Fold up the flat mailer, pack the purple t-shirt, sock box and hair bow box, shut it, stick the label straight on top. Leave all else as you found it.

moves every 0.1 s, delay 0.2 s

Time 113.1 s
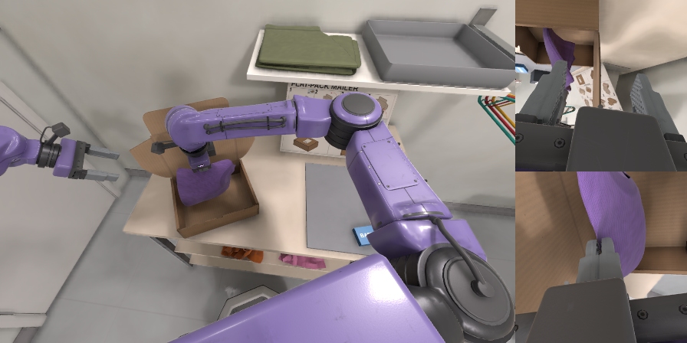C553 R456624346491597524533526409003e545565330 L392621343565570529469490595070e375565247 E480554

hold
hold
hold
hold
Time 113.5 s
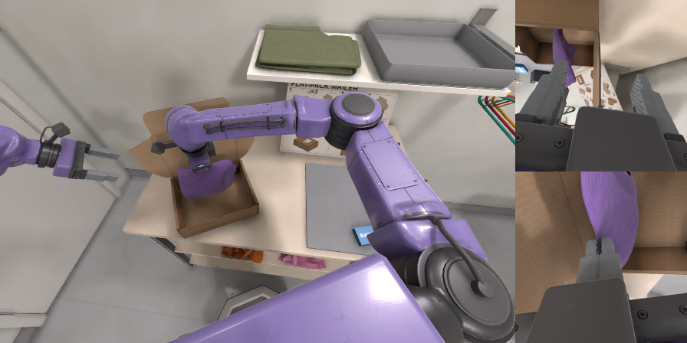C553 R456624346491597524533526409003e545565330 L392621343565570529469490595070e375565247 E480554

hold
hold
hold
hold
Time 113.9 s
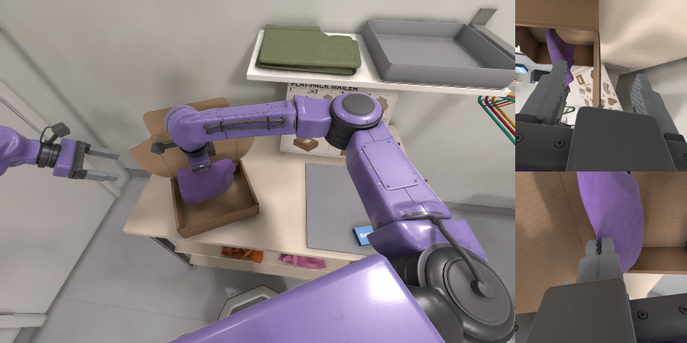C553 R456624346491597524533526409003e545565330 L392621343565570529469490595070e375565247 E480554

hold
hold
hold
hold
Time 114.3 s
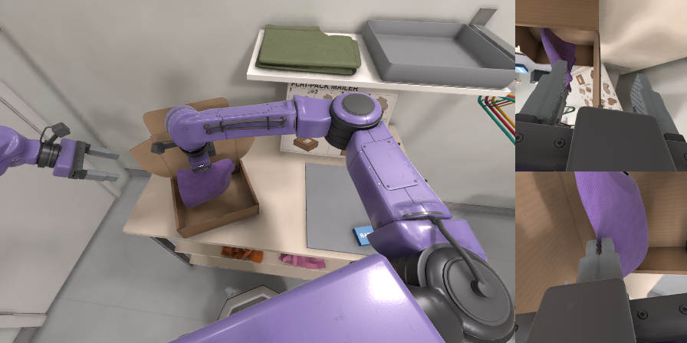C553 R456624346491597524533526409003e545565330 L392621343565570529469490595070e375565247 E480554

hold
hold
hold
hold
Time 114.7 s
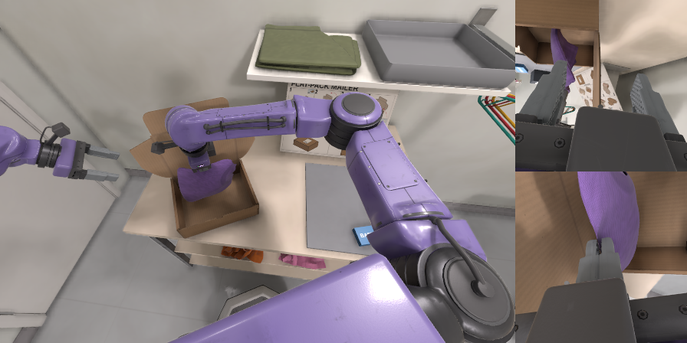C553 R456624346491597524533526409003e545565330 L392621343565570529469490595070e375565247 E480554

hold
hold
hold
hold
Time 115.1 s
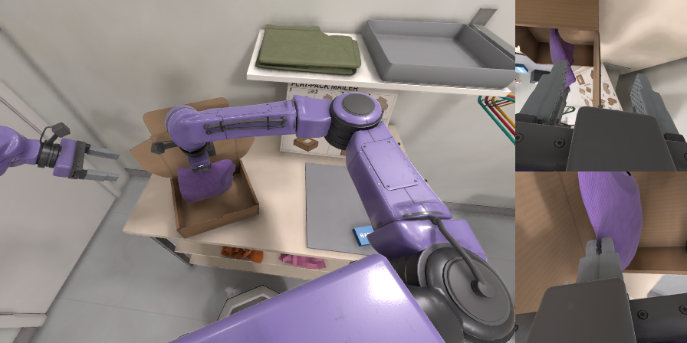C553 R456624346491597524533526409003e545565330 L392621343565570529469490595070e375565247 E480554

R507501486495501499500
R513503472490502497500
R519505459485504495500e510499501
R522506455483505494500
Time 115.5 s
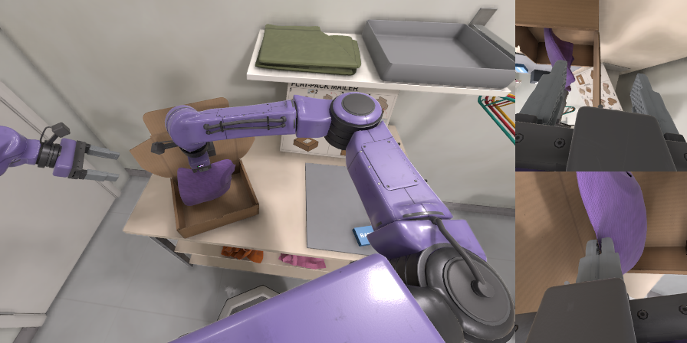C553 R456624345491597524533525409003e545565330 L392621343565570529469490595070e375565247 E480554

R520510459482505494500
R516515467483504494500
R508520486
R500524505493501497500
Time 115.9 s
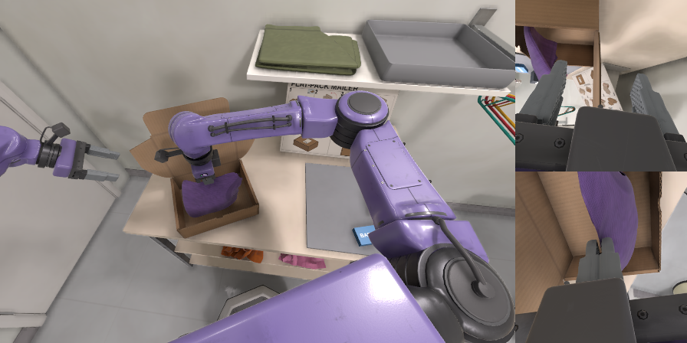C553 R462626333497600509530509405003e548565331 L392621343565570529469490595070e375565247 E480554

R493524523499500500500
R488524534504500502500e489519500
R486525539509500504500e491519499 Le500500501
R486528540514500505500e492520499
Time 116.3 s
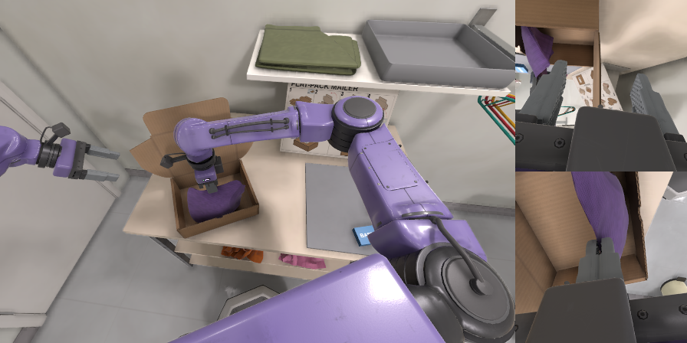C553 R464633332501600498528498404003e546568331 L392621343565570529469490595070e375565247 E480554

R487533537517500506500e495520498
R488537534520500507500e499522499 Le499502499
R490539528519500507500
R492541523518500507500
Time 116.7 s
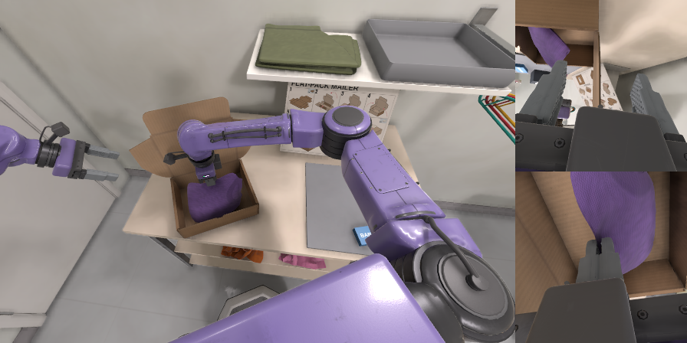C553 R459640343497600509528509404003e544574331 L392620343565570529469490595070e375565247 E480554

R493541517514500506500
R495541513511499505500
R496541509509499504500e496523496
R497539507507499503500e496523495
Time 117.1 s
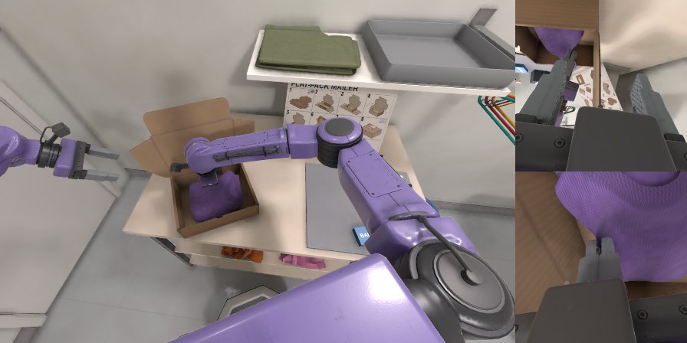C553 R456653351490596527526528408003e543580330 L392621343565570529469490595070e375566247 E480554

R498529505505500502500
hold
hold
hold
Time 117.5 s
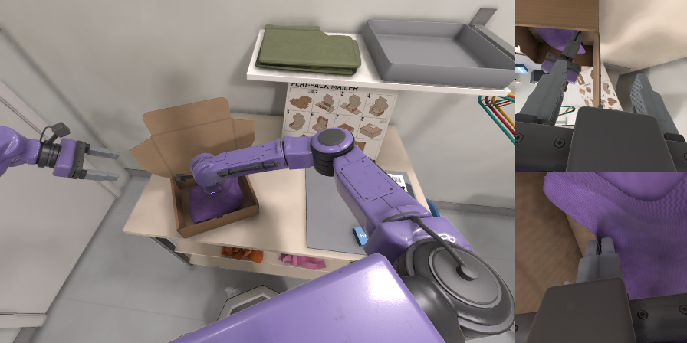C553 R455665354487593534526536411003e542587328 L392621343565570529469490595070e375566247 E480554

hold
R500501499500500500533
hold
hold
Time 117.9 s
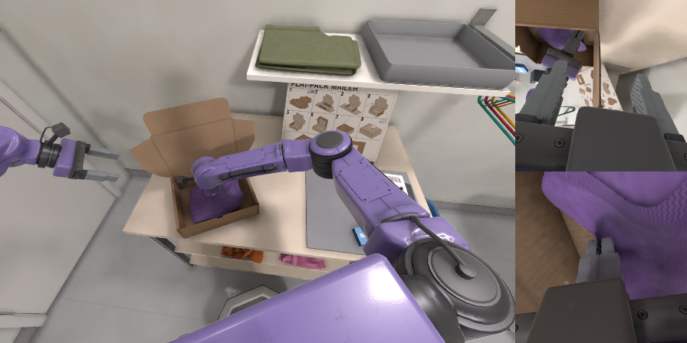C553 R455667354487593535526538411003e541588328 L392621343565570529469490595070e375566247 E480554

R501505498
R500501499
R502482497498502500500
R504460495495505500500e509480505
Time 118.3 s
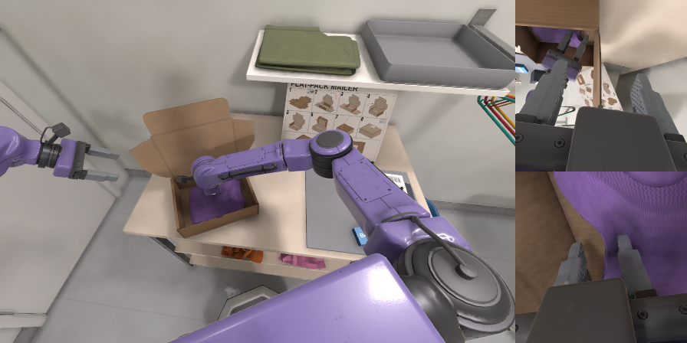C553 R455666355487592536525538411036e541587329 L392621343565570529469489595070e375566247 E480554

R507440491490511500500e510469507
R510432489486516500500e512467506
R508447490487514500500e508473504
R505467494
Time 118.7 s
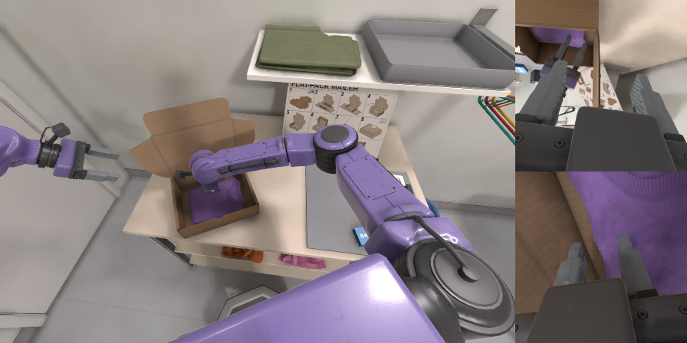C553 R456658353488594533522535409036e543583329 L392621343565570529469490595070e375566247 E480554

R502486497
hold
hold
hold
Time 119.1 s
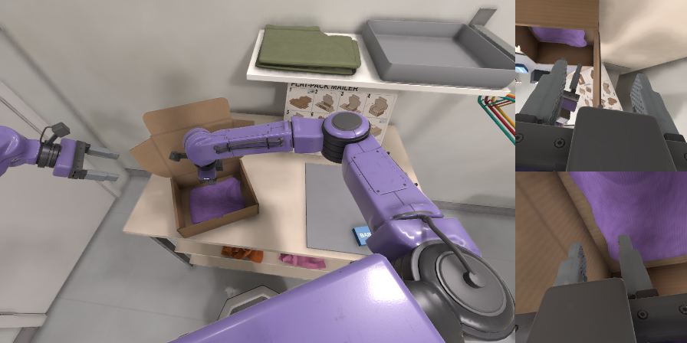C553 R458644351491597523511524404036e545576331 L392621343565570529469490595070e375566247 E480554

R523499494498514500540
R546499488496528500540
R567499483494540500540e549485503
R576499480493545500512e555484500 Le500500501
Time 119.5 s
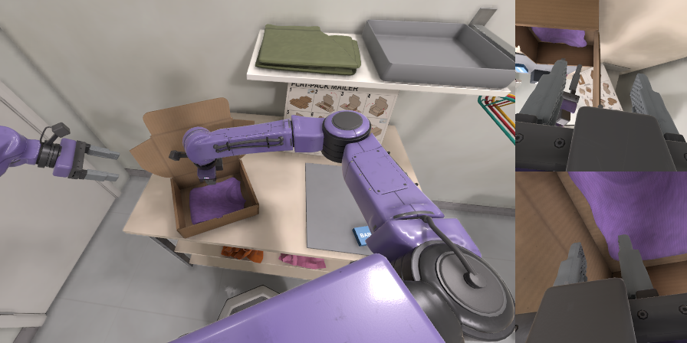C553 R459644350492597523509524403042e546576331 L392621343565570529469490595070e375566247 E480554

R579499479492547499500e558485496
R579498478492547499500e559485492
R578498477492548499500e559486488
R578498477492548499500e561488483
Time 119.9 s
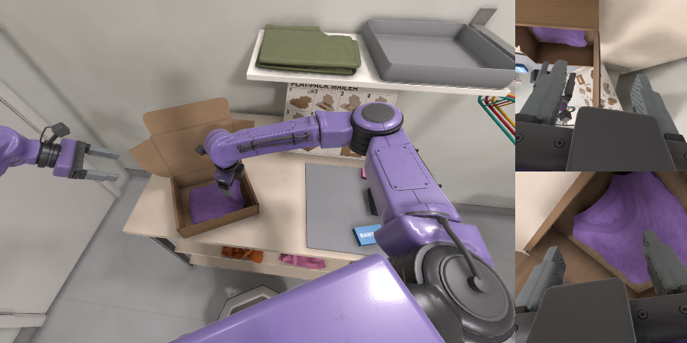C553 R479644345500598519467518407085e561571331 L392621343565570529469490595070e375566247 E480554

R578499477492548499500e562491478
R578499476492547499500e563494472
R577498476492547499500e566498465
R576498476492547499500e566501458
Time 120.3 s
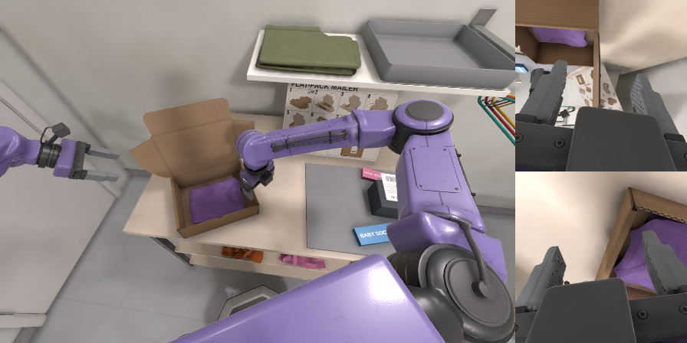C553 R503643339507599509427511433085e580567327 L392621343565570529469490595070e375566247 E480554

R575498476492548499500e567506450
R575498476492548499500e564512442
R575498476492548498500
R575498476492547498500
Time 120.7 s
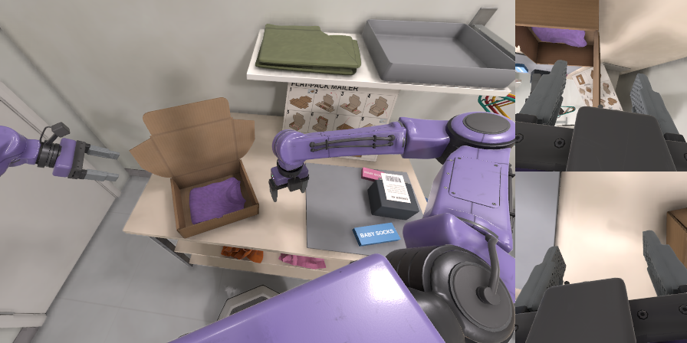C553 R526642333508600497403507475085e601566316 L392621343565570529469490595070e375566247 E480554

R574498475492547499500
R573498474492547499500
R571498472492547499500
R571499472493546499500
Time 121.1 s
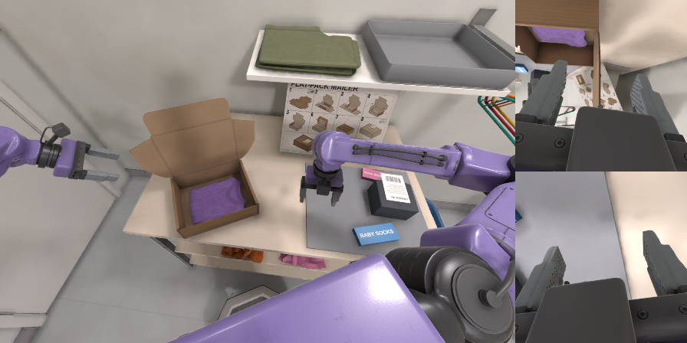C553 R549642326505599486403508523085e619572295 L392621343565570529469490595070e375566247 E480554

R569503472495545498500
R568508473497544498500
R564516475500543496500
R560523477504542495500
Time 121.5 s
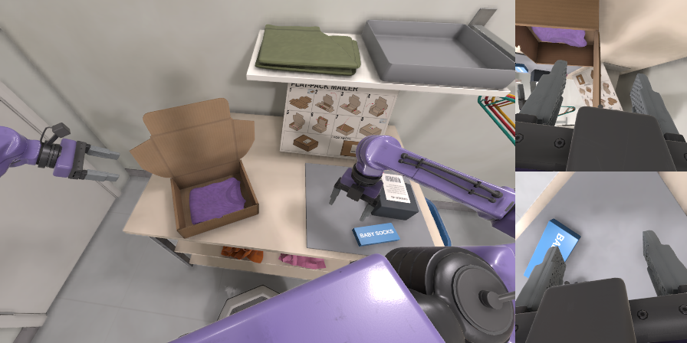C553 R570642318495598478425511565085e627580267 L392621343565570529469490595070e375566247 E480554

R556530480507540493500e483517429
R551532482509537492500e481512438
R537525487507527494500
R522515492
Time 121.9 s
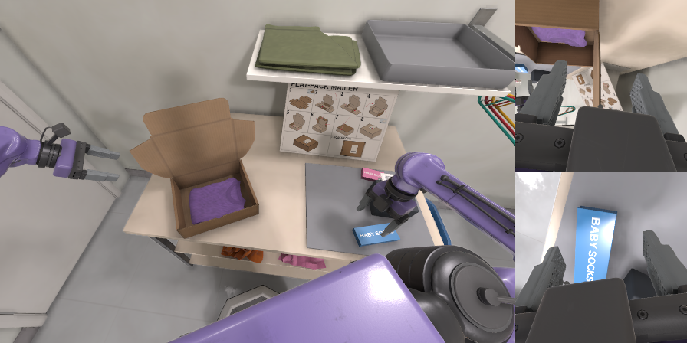C553 R589648312490598484461511591085e625584243 L392621343565570529469490595070e375566247 E480554

hold
hold
hold
R500500500500500499500
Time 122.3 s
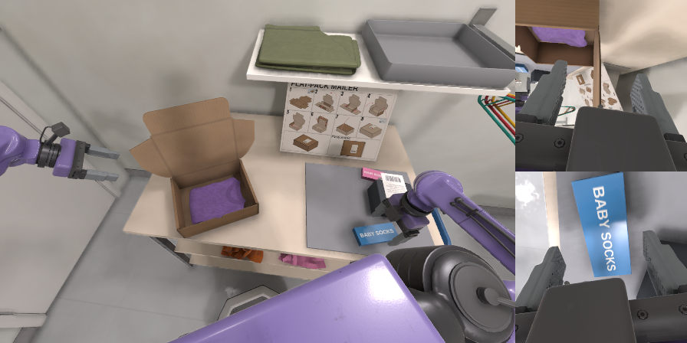C553 R598653309492599492484507598085e622586232 L392621343565570529469490595070e375566247 E480554

hold
hold
hold
R501512501504500497484e499498497
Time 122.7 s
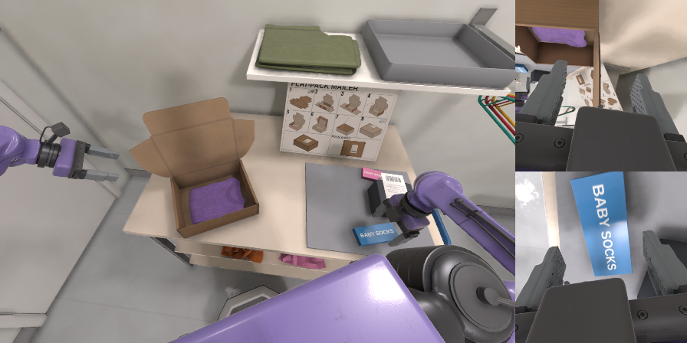C553 R598654308493599492484507599085e622586232 L392621343565570529469490595070e375566247 E480554

R503522502507500494500e499496495
R503529501508499493500e500493498
R502529501e504488503
R501527500503499497500e506487510
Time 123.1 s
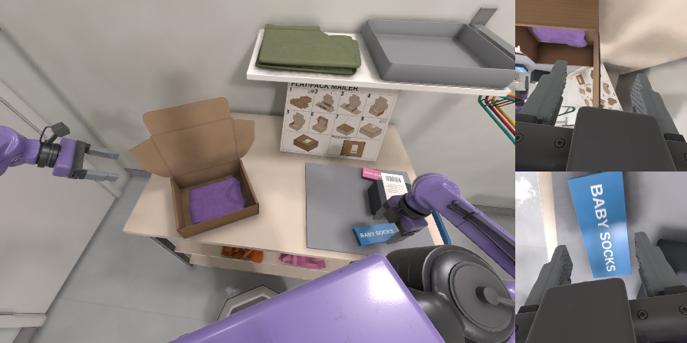C553 R598656309495600495485505599069e622585232 L392621343565570529469490595070e375566247 E480554

R501525500e508485513
R501518500e506489511 L500500500
hold
hold
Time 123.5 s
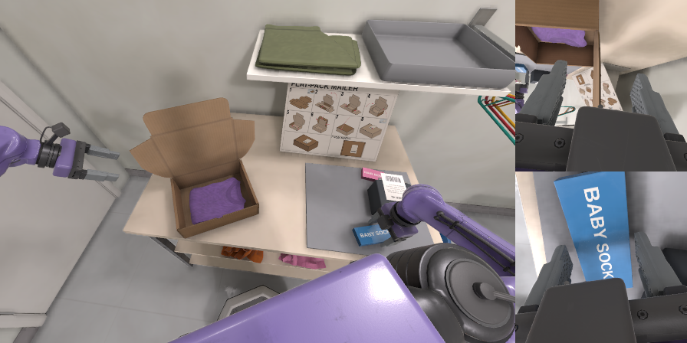C553 R599665309500600499484501599069e623582234 L392621343565570529469490595070e375566247 E480554

hold
hold
hold
R500500500500500500497
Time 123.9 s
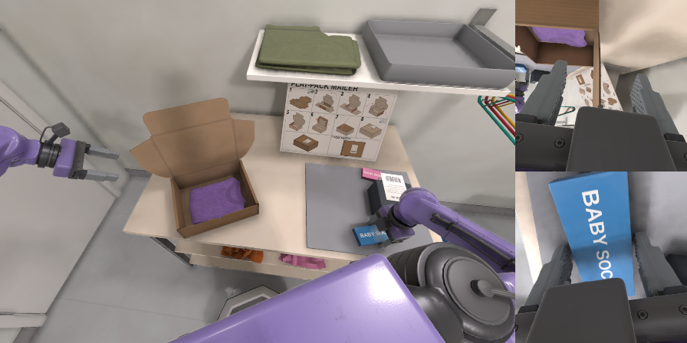C553 R599668309500600500484500599069e624580236 L392621343565570529469490595070e375566247 E480554

hold
R499500500500500500497
hold
R499500500500500500497
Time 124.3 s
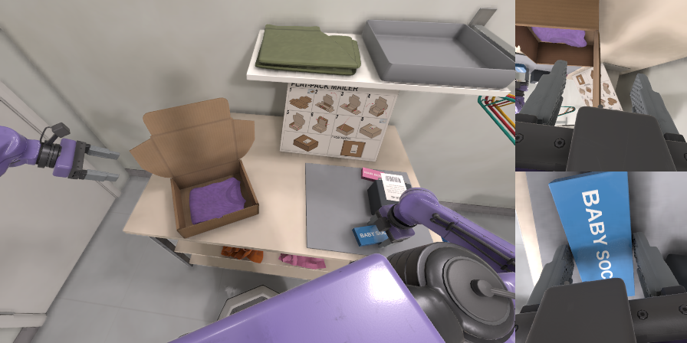C553 R599668309500600500484500599063e624580236 L392621343565570529469490595070e375566247 E480554

R500500500
R500500500500500500497
hold
R500500500500500500497
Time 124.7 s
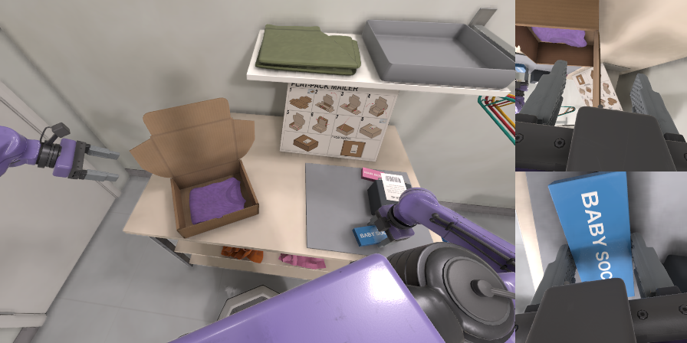C553 R599668309500600500484500599057e624580236 L392621343565570529469490595070e375566247 E480554

hold
hold
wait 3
R497480501497500502500
R494461502495500504500
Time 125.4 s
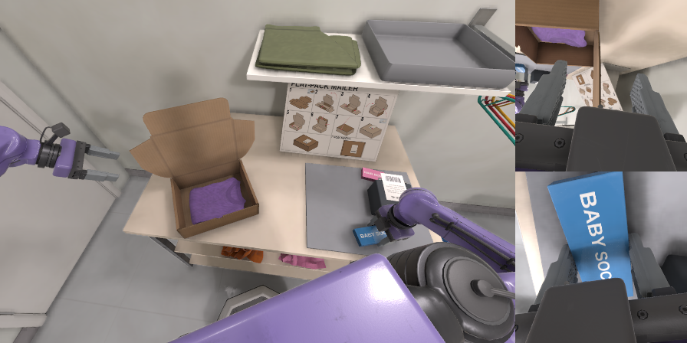C553 R599668309500600500484500599055e624580236 L392621343565570529469490595070e375566247 E480554

R491444503492500506500
R487438504491501507500
R477441510491504507500e507485521
R465448517493507506500
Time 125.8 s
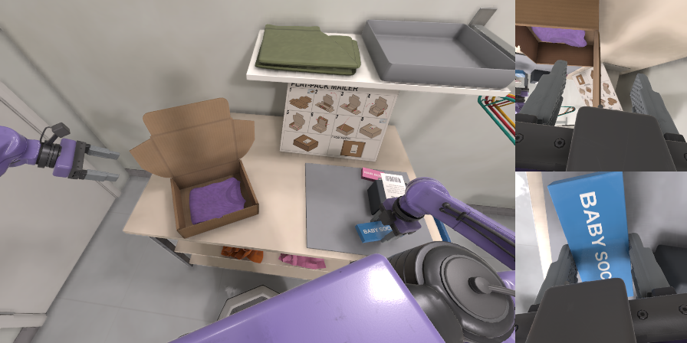C553 R597657309496600495484505599055e624577236 L392621343565570529469490595070e375566247 E480554

R451464526495512503500
R444479530497515501500
R454491524
R471497514500508500500
